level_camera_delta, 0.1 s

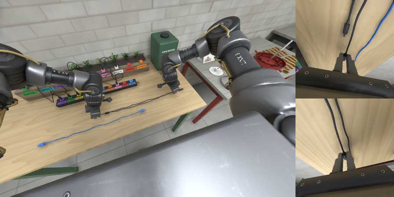R 202 593 463, 34 93 15, -32 -3 95, 12. L -338 586 259, -35 93 -12, 39 3 -92, 12. Base. Camera 634, 0 83 56, 100 0 0

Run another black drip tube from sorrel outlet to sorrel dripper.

R475459511504510516488 L486448523514490491488 B500500500
